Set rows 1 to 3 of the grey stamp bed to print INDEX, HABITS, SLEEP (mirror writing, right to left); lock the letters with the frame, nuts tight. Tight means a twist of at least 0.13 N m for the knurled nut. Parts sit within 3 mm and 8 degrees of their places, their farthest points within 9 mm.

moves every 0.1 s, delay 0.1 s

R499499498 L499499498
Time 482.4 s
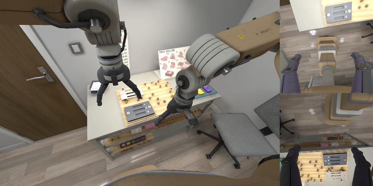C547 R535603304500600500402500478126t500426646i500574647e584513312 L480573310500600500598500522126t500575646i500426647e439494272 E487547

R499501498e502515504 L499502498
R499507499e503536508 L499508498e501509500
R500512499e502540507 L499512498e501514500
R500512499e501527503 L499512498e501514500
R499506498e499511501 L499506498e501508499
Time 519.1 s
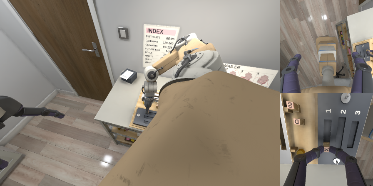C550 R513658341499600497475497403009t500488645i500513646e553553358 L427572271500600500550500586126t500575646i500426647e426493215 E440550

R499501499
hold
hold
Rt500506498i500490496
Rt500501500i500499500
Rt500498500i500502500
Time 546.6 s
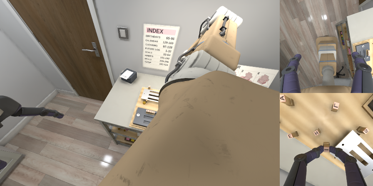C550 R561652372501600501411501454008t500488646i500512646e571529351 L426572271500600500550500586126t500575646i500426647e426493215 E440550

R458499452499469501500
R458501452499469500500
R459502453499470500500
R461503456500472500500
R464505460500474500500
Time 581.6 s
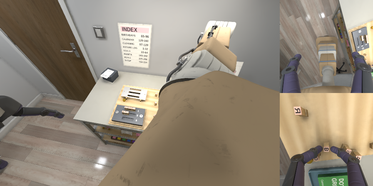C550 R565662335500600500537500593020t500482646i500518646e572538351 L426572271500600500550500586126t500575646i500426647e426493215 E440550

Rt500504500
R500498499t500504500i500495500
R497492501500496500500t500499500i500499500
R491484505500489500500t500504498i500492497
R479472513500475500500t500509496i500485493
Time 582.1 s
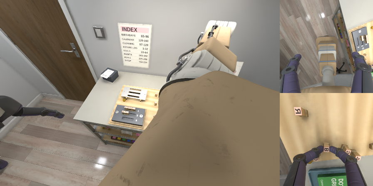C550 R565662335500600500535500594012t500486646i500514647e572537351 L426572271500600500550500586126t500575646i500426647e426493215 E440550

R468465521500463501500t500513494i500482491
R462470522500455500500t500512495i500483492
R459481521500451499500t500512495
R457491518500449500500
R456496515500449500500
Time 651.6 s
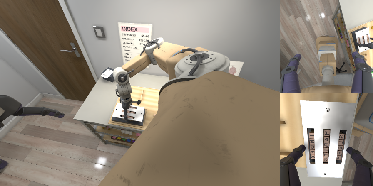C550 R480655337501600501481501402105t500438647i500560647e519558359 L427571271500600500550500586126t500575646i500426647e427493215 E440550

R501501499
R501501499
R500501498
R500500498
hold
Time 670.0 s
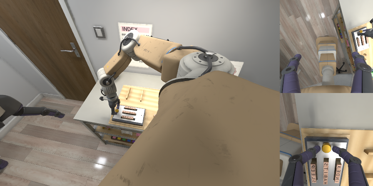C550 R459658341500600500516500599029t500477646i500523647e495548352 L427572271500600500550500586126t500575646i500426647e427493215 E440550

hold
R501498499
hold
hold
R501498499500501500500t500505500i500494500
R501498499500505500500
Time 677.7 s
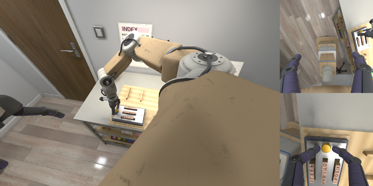C550 R459658341500600500515500599029t500477646i500522647e496549352 L427572271500600500550500586126t500575646i500426647e427493215 E440550

R500498498500506500500t500505500i500495500
R501499499500520500500i500498500
R501499499500536500500t500503499i500494498
R501499499500546500500t500506498i500489496
R501499499500552500500t500508497i500486495
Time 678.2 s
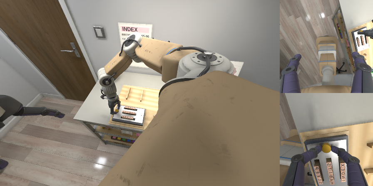C550 R459658341500600500544500590022t500481646i500519647e497551352 L427572271500600500550500586126t500575646i500426647e427493215 E440550

R500498499500554500500t500508497
R500498499500556500500t500509496i500487495
R500498498500555500500t500509497
R501498499501555500500
R501498499501555500500
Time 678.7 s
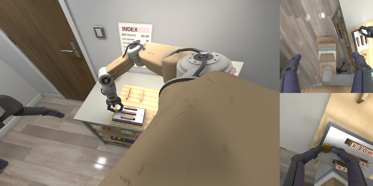C550 R458658341500600499600500509019t500482646i500518646e501556353 L427572271500600500550500586126t500575646i500426647e427493215 E440550

R501498499500555500500
R501498499500554500500
R501498499500555500500e500506498
R501498499500555500500
R501498498500555500500
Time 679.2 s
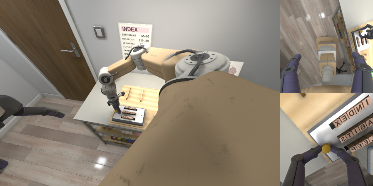C550 R458658341500600500550500413019t500482646i500518646e504562352 L427572271500600500550500586126t500575646i500426647e427493215 E440550

R501498498500556500500
R501498499500556500500
R501498499500554500500
R501498498500556500500
R501498498500555500500e499505497
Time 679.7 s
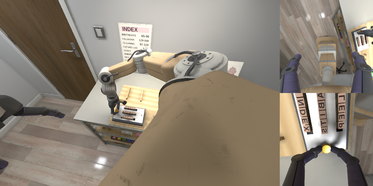C550 R459658342500600500459500409019t500482646i500518646e506566351 L427572271500600500550500586126t500575646i500426647e427493215 E440550

R501498498500556500500e497500499
R500498498500555500500
R500498498500555500500e498500499
R501498498500554500500
R500498498500554500500e498499499
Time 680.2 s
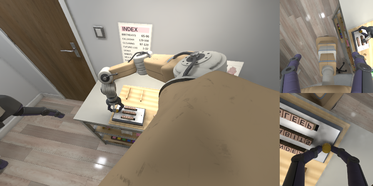C550 R458658341500600500400500491019t500482646i500518646e506567351 L427572271500600500550500586126t500575646i500426647e427493215 E440550

R500498498500556500500
R500498498500556501500e499499500
R501498498500556501500
R501498499500552500500
R500498499500541500500
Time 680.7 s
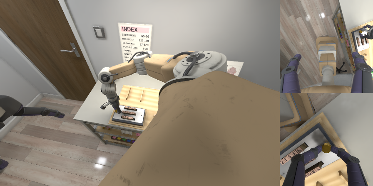C550 R458658341500600500441500580019t500482646i500518646e506568351 L427572271500600500550500586126t500575646i500426647e427493215 E440550

R500498498500527500500
R500498498500513500500
hold
hold
Rt500507498i500490497
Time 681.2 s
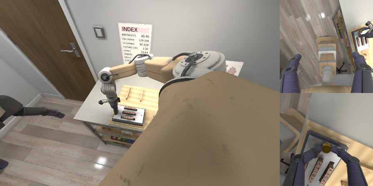C550 R458659341500600500481500598019t500482646i500518646e507570350 L427572271500600500550500586126t500575646i500426647e427493215 E440550

R501498499501497500500t500502499i500496499
R501497499500484500500t500499500i500501500
R500496499500470500500t500497500i500503500
R500495498500458500500t500496500i500504500
R501496498500451500500e495488504
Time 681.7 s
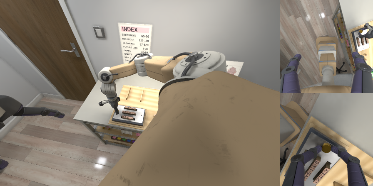C550 R458658341500600500459500591023t500480646i500520647e506569350 L427572271500600500550500586126t500575646i500426647e427493215 E440550

R501497499500448500500i500502500e495487504
R501498499500448500500
R501498499500446500500
R501498498500447500500
R501498499500447500500
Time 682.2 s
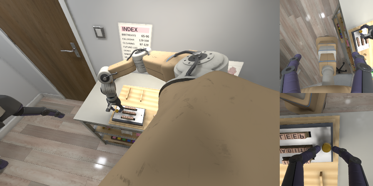C550 R458657341500600500401500517029t500477646i500523647e505564352 L427572271500600500550500586126t500575646i500426647e427493215 E440550

R501499499500447500500e494490501
R500498499500447500500
R500498498500446500500
R501498498500448500500
R501498498500447500500
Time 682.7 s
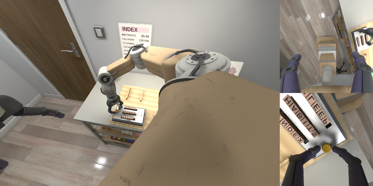C550 R458657342500600500432500426029t500477646i500523647e503559353 L427572271500600500550500586126t500575646i500426647e427493215 E440550

R500498499500446500500
R501498499500447500500
R501498499500447501500
R501499498500447500500
R500500498500447500500
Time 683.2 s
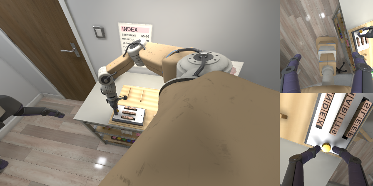C550 R459657341500600500526500403029t500477646i500523647e501555353 L427572271500600500550500586126t500575646i500426647e427493215 E440550

R500501499500450500500
R501500499500461500500
R501499499501477501500
R501499498501488501500
hold
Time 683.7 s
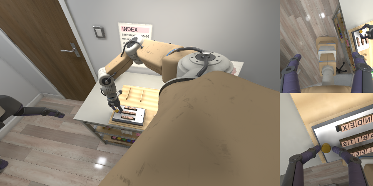C550 R458658341500600500586500450029t500477646i500523647e499553353 L427572271500600500550500586126t500575646i500426647e427493215 E440550

hold
R500498499
Rt500505500i500495500
R500498499500501500500
R501498499500504500500t500505500i500495500
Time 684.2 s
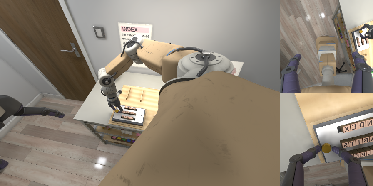C550 R458658341500600500588500452025t500479646i500521647e498553352 L427572271500600500550500586126t500575646i500426647e427493215 E440550

R501498499500517500500t500501500i500499500
R501498499500532500500t500504499i500494498e499503499
R501498499500543500500t500507497i500489496
R500499498500549500500t500509496i500486495
R500499498500553500500
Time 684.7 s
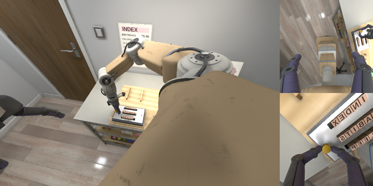C550 R458658342500600500552500414020t500482646i500518647e499554353 L427572271500600500550500586126t500575646i500426647e427493215 E440550

R500498499500553500500t500509497
R500498499500552500500i500487495
R500498499500552500500
R500498499500553500500
R500498499500552500500e501507498
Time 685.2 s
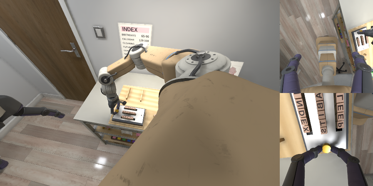C550 R458658342500600500456500410019t500482646i500518646e502560352 L427572271500600500550500586126t500575646i500426647e427493215 E440550

R500498499500552500500
R500498499500553500500
R501498499500552500500
R500498499501553500500
R500498499501552500500e500505498
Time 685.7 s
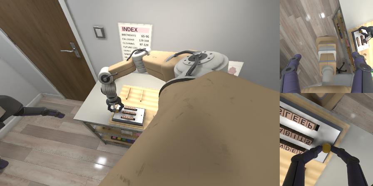C550 R458658342500600500401500488019t500482646i500518646e505564352 L427572271500600500550500586126t500575646i500426647e427493215 E440550

R501498499500552500500
R500498499500553500500
R500498499500554500500
R501498499500552500500
R501498499500549500500
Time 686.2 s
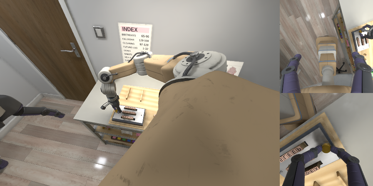C550 R458658342500600499443500582019t500482646i500517646e506569350 L427572271500600500550500586126t500575646i500426647e427493215 E440550

R501498499501537500500
R501498499501523500500
R501498499500511500500
R501498499500503500500
hold
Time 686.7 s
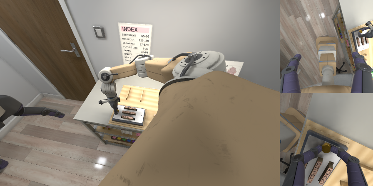C550 R458658342500600500480500598019t500482646i500517646e507571350 L427572271500600500550500586126t500575646i500426647e427493215 E440550

hold
Rt500505498i500494498
R500497499500497500500t500499500i500499500
R500496499500485500500t500498500i500502500
R501496498500470500500t500496500i500504500e496492502
R501496498500458500500e496490503
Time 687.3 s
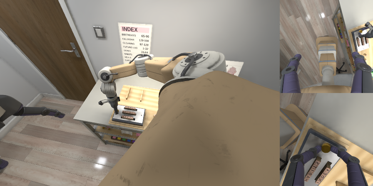C550 R458658342500600500465500594023t500479646i500519646e507570350 L427572271500600500550500586126t500575646i500426647e427493215 E440550

R500496498500451500500e494487504
R501497498500448500500e493486504
R501498499500448500500i500501500
R500498499500447500500i500501500
R500498498500447500500
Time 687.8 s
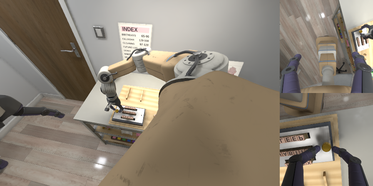C550 R458657342500600500402500518029t500477646i500522646e505563352 L427572271500600500550500586126t500575646i500426647e427493215 E440550

R501498498500446500500
R500498498500448500500e494490501
R501498499500448500500
R500498499500447500500
R500498498500447500500
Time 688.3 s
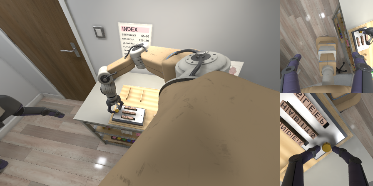C550 R458657342500600500425500434029t500477646i500522646e503559353 L427571271500600500550500586126t500575646i500426647e427493215 E440550

R501498498500446500500
R501498499500447500500
R501499499500447500500
R500499499500447500500
R500498498500447500500
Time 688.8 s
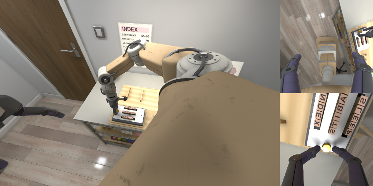C550 R458657342500600500516500401029t500477646i500522646e501556353 L427571271500600500550500586126t500575646i500426647e427493215 E440550

R501499498500448500500
R501500499500451500500e493491498
R501501499500463500500
R500500499500477500500
R501499498500489500500
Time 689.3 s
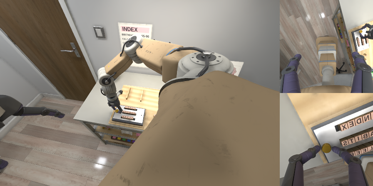C550 R458658342500600500586500449029t500477646i500522646e497552352 L427572271500600500550500586126t500575646i500426647e427493215 E440550

hold
hold
Rt500505500i500495500
R500498499500505500500
R500499499500521500500t500505500
R501499499500537500500t500501500i500499500
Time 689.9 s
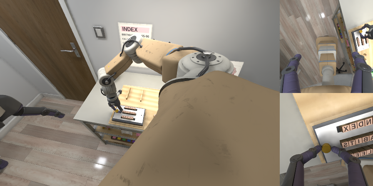C550 R458658342500600500586500448023t500480646i500520647e498552352 L427572271500600500550500586126t500575646i500426647e427493215 E440550

R501498499500548500500t500503499i500494498
R501498499501553500500t500507497i500490496
R501499498501555500500t500509497i500486495
R500499499500556500500t500508497e503507499
R500498499500556500500t500508497
